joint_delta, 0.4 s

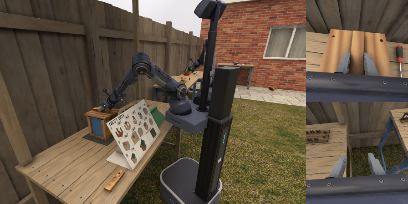R joints 1 19 -48 93 61 57 75, 515 -432 368, 70 33 -64, 43 -90 0, 50. L joints 90 36 50 108 24 -16 109, 440 590 209, 68 37 -63, 47 -88 -1, 29. Torso joints 582. Base. Camera -571 909 641, 73 -58 -35, -62 -78 0

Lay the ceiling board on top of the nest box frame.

R500501500499500500501500 L505519505499487490500471 B500500500
